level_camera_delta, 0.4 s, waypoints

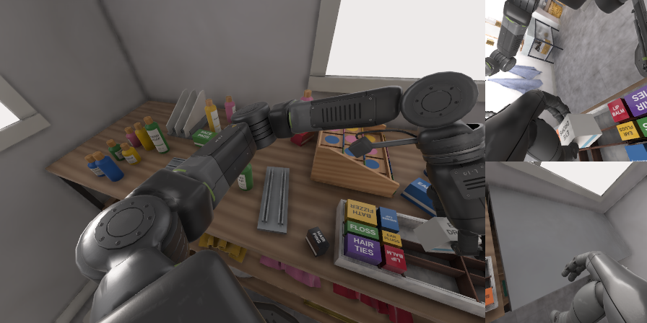R 570 215 -67, -1 100 0, 95 0 32, 56, tips 15 11 124, 24 82 125, 6 82 125, -10 40 66, -21 39 59. L 317 323 133, 44 90 -1, 7 -2 100, 36, tips 13 -21 124, 24 -72 125, 6 -72 125, -10 -43 56, -22 -42 51. Base. Head 52 40. Camera 497, -7 70 71, 99 10 0

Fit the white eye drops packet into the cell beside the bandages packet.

R500500500t500500500i500500500m500500500r500500500l500500499 L580530442496529493485t502490499i499506499m500504498r500500500l501500501 B500500500 E499500
